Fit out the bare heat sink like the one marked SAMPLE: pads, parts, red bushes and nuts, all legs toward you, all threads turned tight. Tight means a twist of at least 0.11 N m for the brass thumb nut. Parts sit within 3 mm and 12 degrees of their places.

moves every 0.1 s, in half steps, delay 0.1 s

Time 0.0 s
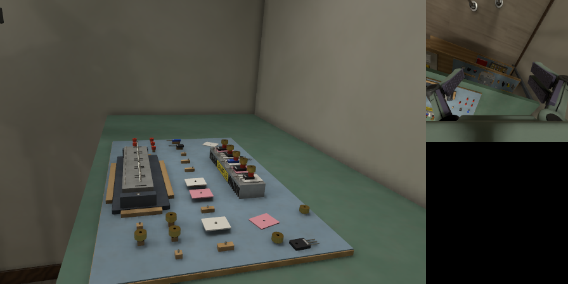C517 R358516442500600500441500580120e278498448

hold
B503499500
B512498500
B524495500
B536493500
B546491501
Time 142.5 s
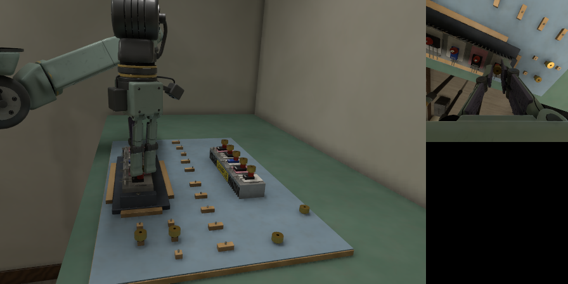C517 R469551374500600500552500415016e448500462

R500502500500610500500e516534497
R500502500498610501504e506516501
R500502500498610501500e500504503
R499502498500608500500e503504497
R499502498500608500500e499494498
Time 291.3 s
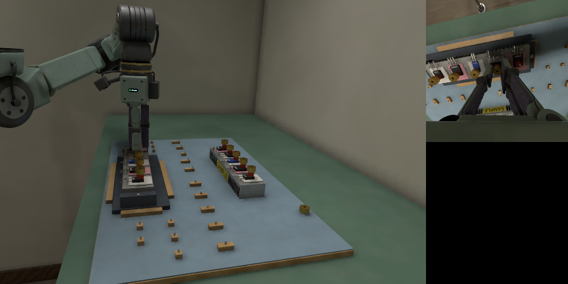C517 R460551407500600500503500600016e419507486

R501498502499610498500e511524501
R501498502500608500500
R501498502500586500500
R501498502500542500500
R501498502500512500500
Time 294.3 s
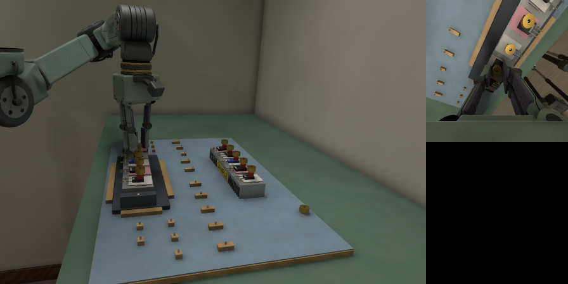C517 R461551407500600500436500423023e414498484

R500500500500390500500e503506500
R500500500500390500500e504506499
R500500500501388502500e500496497
R500500500501388502500e502498499
R500500500502390499500e501502502
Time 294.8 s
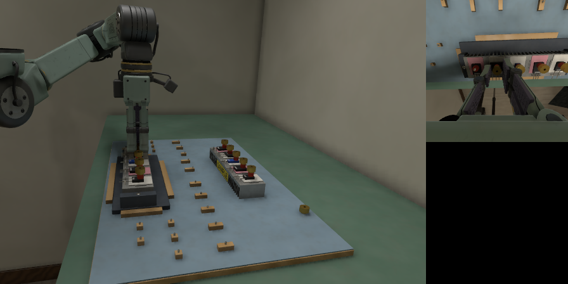C517 R461551407500600500532500405023e414498484

R500500500502390499500e497496500
R500500500500388500500e499498498
R500500500500388500500e492486496
R500500500500388500500e495488497
R500500500500438500487e504508502
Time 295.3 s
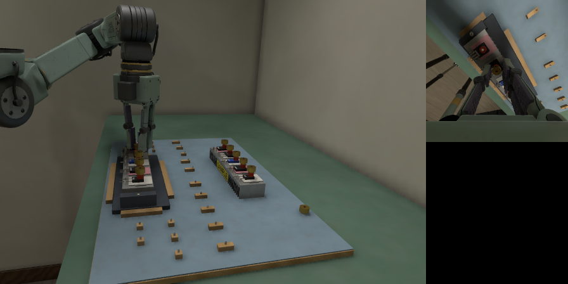C517 R461551407500600500597500477023e413497484

R500500500500526500500
R500500500500588500500e532556510
R500500500500608500500
R500500500500612500500e521536504
R500500500500612500500e506508501
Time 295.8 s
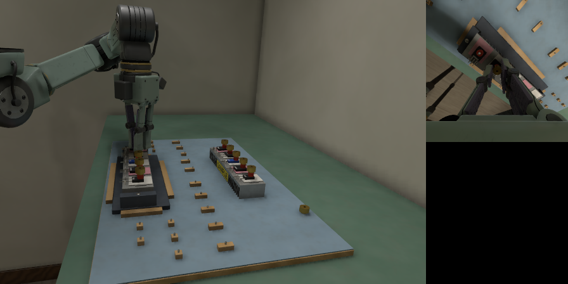C517 R460551407500600500579500438016e418506486

R502500499500612500494e501502502
R502500499500610500500e498498501
R500500500498610501500e503506500
R500500500498612501500e501506502
R500500500498612501500e496492498
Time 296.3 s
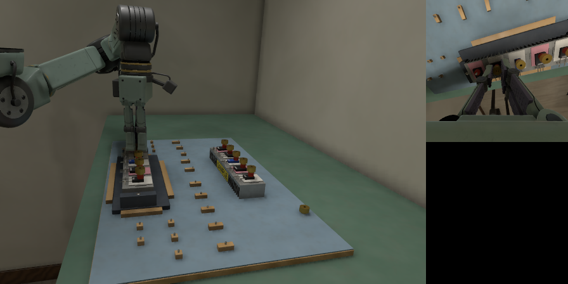C517 R460551407500600500489500401015e419507486

R500500500500612500500e498500501
R500500500499612498500e498504501
R500500500498610501500e501504502
R500500500498610501500e500500500
R500500500500612500500e497494500
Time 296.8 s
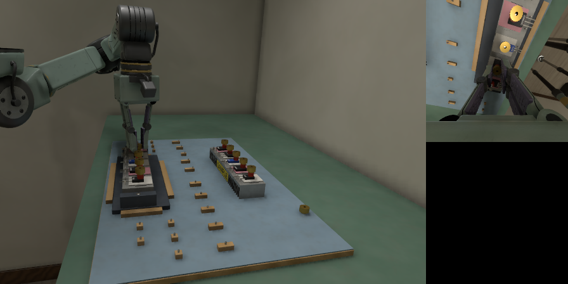C517 R461551407500600500409500458015e419507486

R500500500500610500500e500496497
R500500500500612500500e503506500
R500500500500612500500e500500500
R500500500500610500500e497494500
R500500500498610501500e500500500
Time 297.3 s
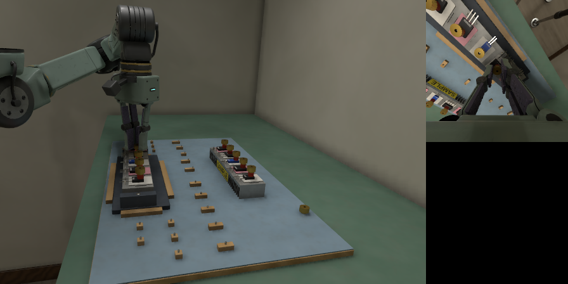C517 R461551407500600500416500555015e419507486

R500500500498610501500e500500500
R500500500500612500500e503508503
R500500500500610500500e502500499
R501500502500610500500e494490499
R501500502500612500500e501504502
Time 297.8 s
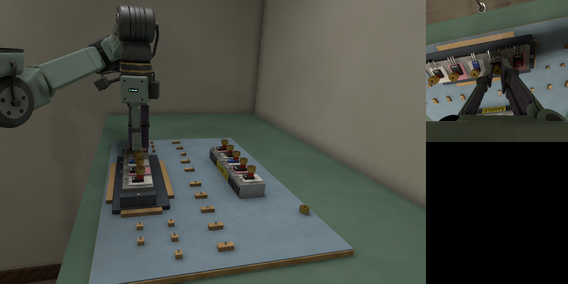C517 R460552407500600500502500600015e419508486

R501500502500612500500
R501500502500612500500
R501500502500588500500
R501500502499544498500
hold
